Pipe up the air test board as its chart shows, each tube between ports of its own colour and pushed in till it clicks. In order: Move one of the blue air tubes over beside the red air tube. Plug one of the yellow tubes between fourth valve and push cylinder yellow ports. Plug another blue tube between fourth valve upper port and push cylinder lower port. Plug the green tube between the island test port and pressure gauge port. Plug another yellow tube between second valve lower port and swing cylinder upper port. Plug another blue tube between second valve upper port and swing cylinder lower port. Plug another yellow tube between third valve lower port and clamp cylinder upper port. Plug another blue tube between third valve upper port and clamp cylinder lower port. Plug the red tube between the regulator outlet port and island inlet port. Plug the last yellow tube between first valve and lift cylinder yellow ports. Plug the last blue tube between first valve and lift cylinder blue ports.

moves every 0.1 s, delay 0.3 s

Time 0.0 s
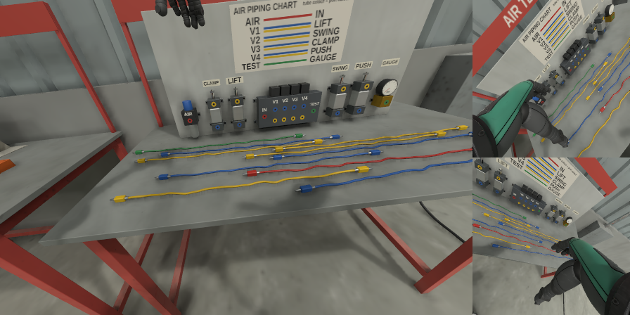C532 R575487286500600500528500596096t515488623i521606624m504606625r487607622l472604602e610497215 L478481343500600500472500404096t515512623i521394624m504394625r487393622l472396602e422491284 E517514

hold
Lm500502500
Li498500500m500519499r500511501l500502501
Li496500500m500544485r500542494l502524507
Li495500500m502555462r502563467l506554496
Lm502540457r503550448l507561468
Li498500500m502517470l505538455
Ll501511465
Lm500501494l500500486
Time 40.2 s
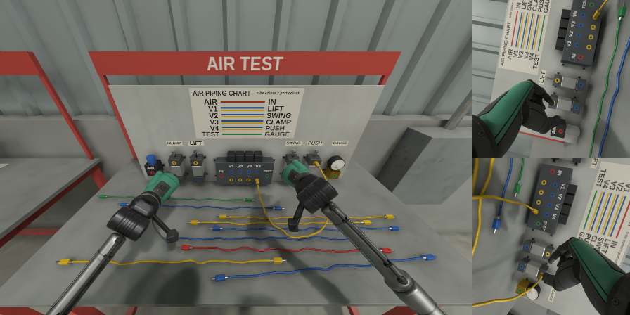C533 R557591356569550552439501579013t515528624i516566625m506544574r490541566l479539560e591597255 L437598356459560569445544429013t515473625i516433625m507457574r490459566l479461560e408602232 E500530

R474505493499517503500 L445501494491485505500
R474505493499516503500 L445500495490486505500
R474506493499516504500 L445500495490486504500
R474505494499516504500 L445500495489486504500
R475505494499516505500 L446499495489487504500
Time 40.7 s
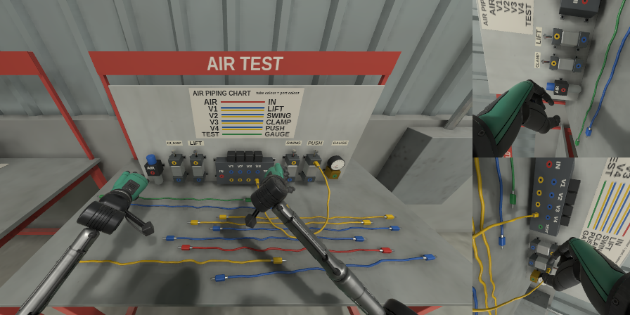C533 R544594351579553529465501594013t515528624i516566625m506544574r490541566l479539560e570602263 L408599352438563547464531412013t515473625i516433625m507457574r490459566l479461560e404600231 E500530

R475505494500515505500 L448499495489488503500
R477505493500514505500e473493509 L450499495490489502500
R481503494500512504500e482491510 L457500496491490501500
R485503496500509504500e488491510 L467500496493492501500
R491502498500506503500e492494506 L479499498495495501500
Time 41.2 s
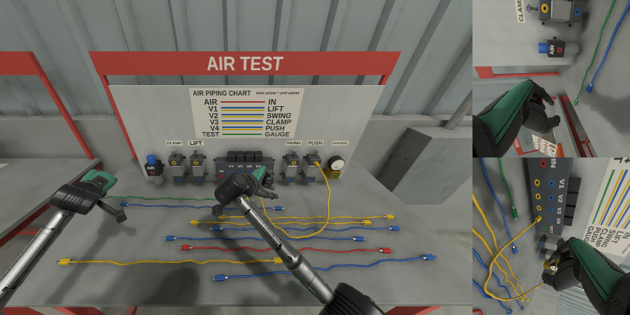C533 R530597347580560505493501600013t515528624i516566625m506544574r490541566l479539560e551600268 L379599348426564519485511402013t515473625i516433625m507457574r490459566l479461560e397594236 E500530

R496501499e496498503 L491499499
hold
hold
hold
hold
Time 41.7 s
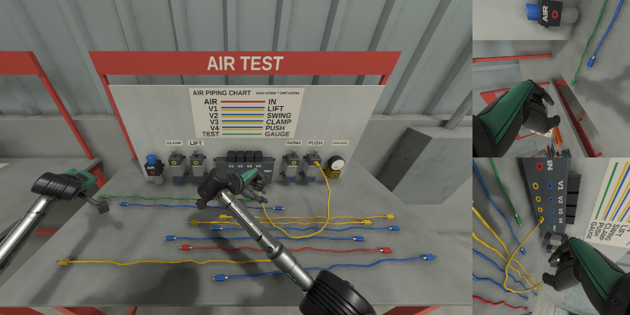C533 R523599345576564494508501600013t515528624i516566625m506544574r490541566l479539560e545596272 L363599346424565502497500400013t515473625i516433625m507457574r490459566l479461560e394590240 E500530

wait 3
B501496500
B504483500
R502500501 B507468500
B509458499
B509458499
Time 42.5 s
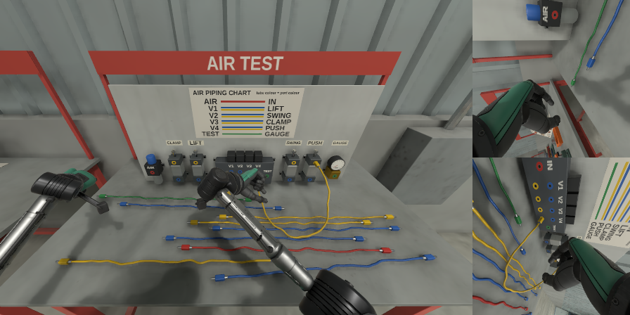C533 R523598345577564494507501600013t515528624i516566625m506544574r490541566l479539560e545596272 L364599346424565503497500400013t515473625i516433625m507457574r490459566l479461560e394590240 E500530

B507466499
B504482500
hold
hold
hold
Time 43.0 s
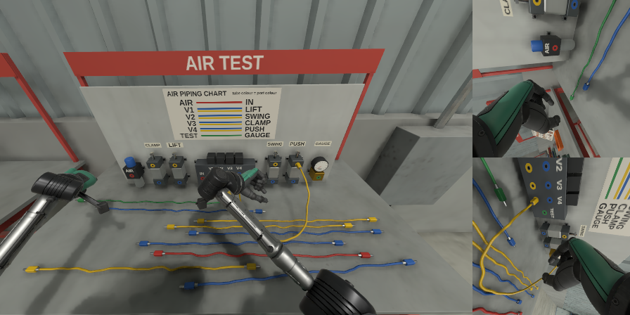C533 R522599345576565494508501600013t515528624i516566625m506544574r490541566l479539560e542596272 L363597346423564502497500400013t515473625i516433625m507457574r490459566l479461560e391590240 E500530

hold
hold
hold
hold
hold
